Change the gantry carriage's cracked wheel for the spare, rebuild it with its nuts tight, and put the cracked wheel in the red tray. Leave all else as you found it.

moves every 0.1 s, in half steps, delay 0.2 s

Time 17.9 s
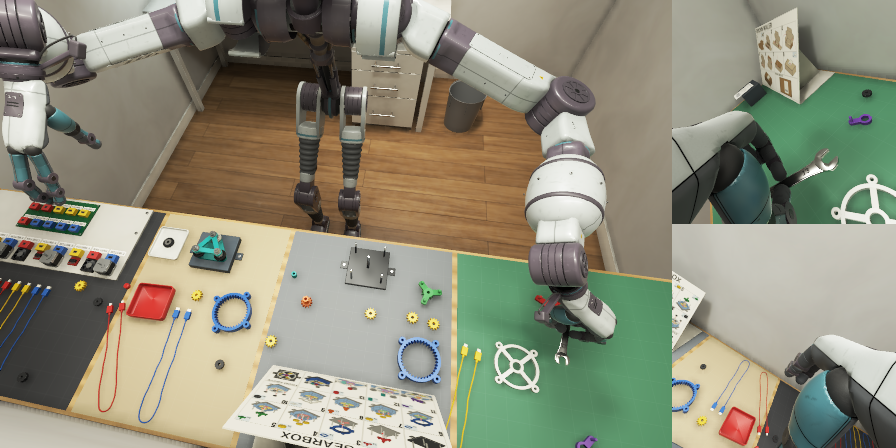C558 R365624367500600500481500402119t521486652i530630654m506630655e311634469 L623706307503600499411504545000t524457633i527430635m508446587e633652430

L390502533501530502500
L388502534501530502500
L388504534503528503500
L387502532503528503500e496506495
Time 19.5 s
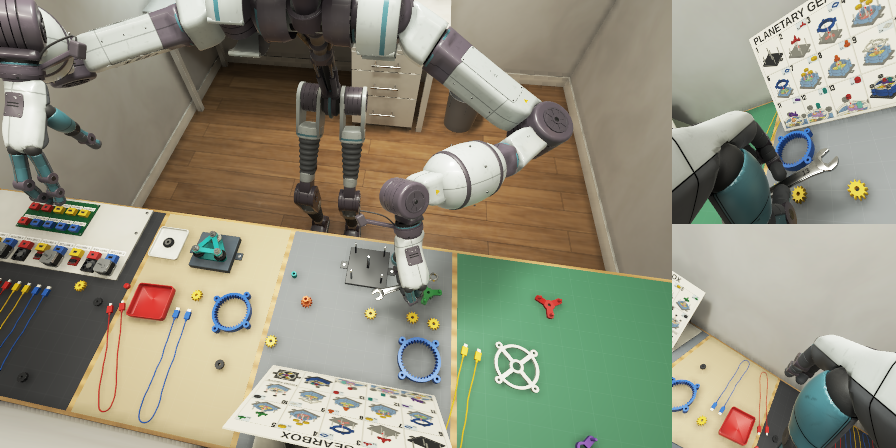C558 R365624367500600500481500402119t521486652i530630654m506630655e311633469 L532706335501600498473502596000t524457633i527430635m508446587e625664423

L390498533501530502500e447536460
L391500534501528502500e444536460
L391500534501528502500e442536460
L393498533501528502500e440532458
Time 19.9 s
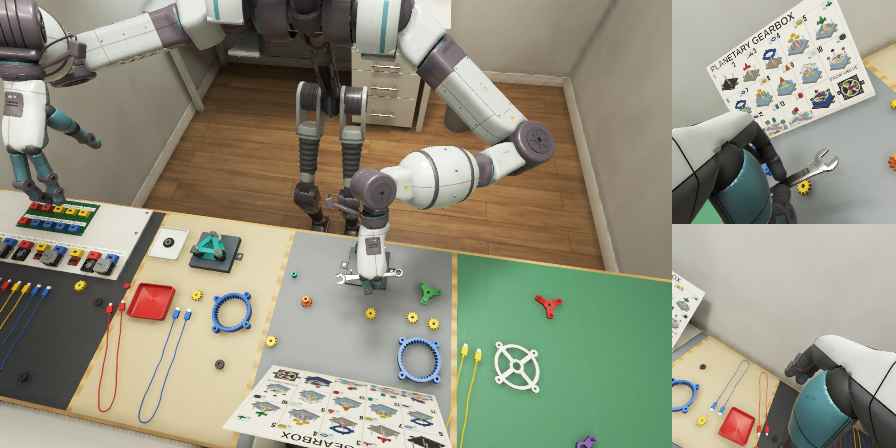C558 R365624367500600500481500402119t521486652i530630654m506630655e311633469 L509706342500600499494501600000t524457633i527430635m508446587e614671415

L399500531501526502500e440528461
L419500524501522502500
L441498517500516500500
L471500508500508500500
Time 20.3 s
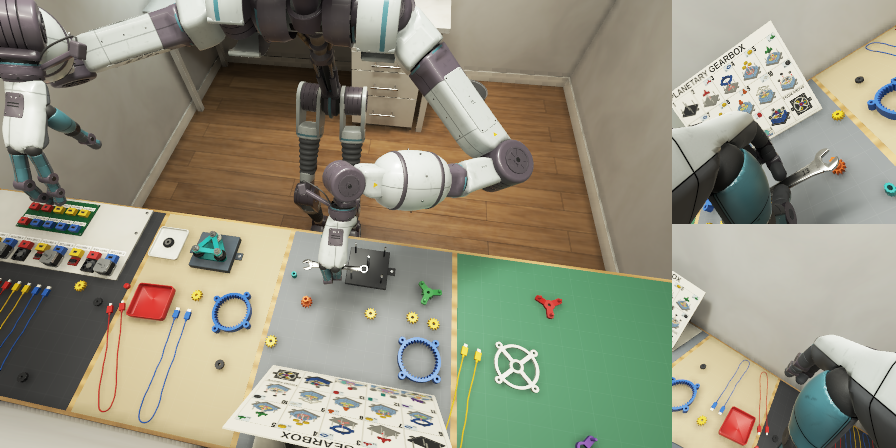C558 R365624367500600500481500402119t521486652i530630654m506630655e311633469 L488706349500600500513500599000t524457633i527430635m508446587e602678406

hold
hold
hold
hold
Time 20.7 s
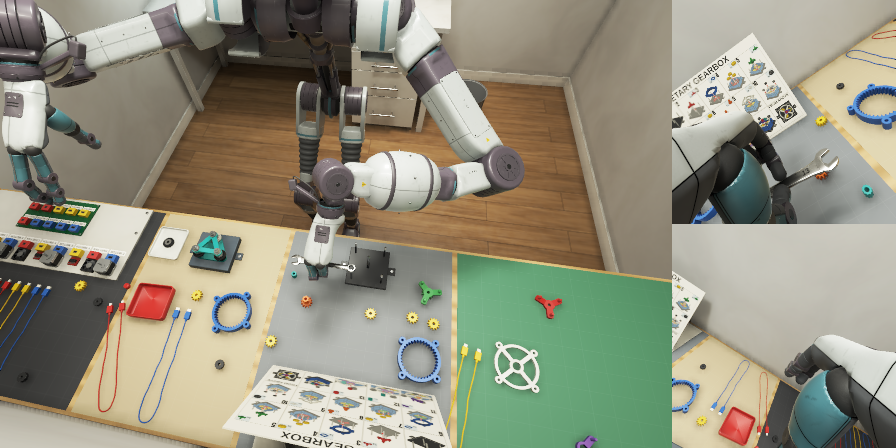C558 R365624367500600500481500402119t521486652i530630654m506630655e311633469 L483706350501600500518500598000t524457633i527430635m508446587e597681403

B499497500
B496492500
B493485500
B490479501
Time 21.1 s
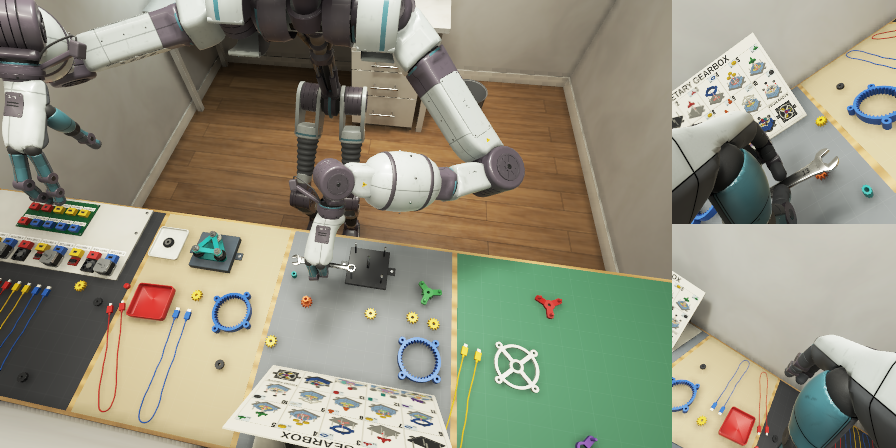C558 R365624367500600500481500402119t521486652i530630654m506630655e311633470 L482706350500600500518500598000t524457633i527430635m508446587e596681403

B487474501
B485470501
B484466500
B483464501
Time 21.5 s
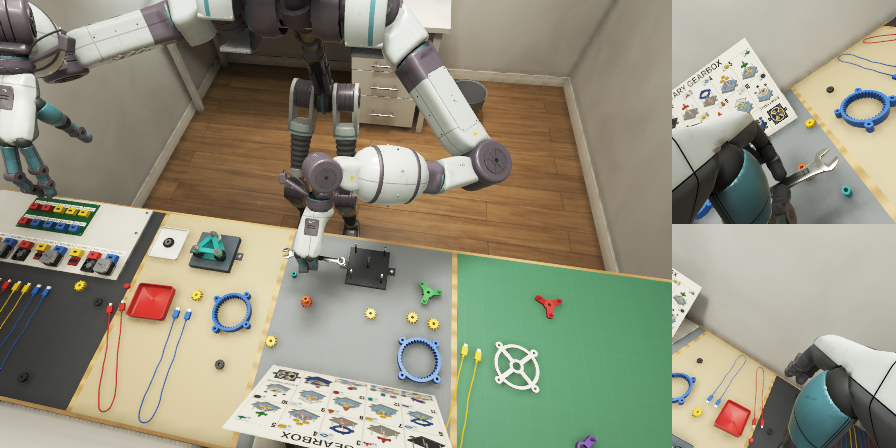C558 R357624373500600500481500402119t521486652i530630654m506630655e304633474 L474706356500600500518500598000t524457633i527430635m508446587e590681409

B482463501
B481462501
B482463500
B483465501
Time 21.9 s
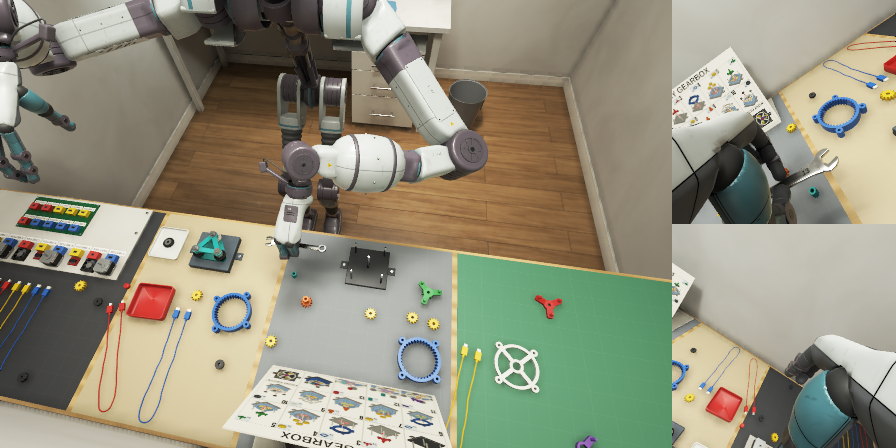C558 R345624381500600500482500402119t521486652i530630654m506630655e291633483 L463706365500600500518500598000t524457633i527430635m508446587e577681418

B485468501
B486472501
B489476500
B491482500
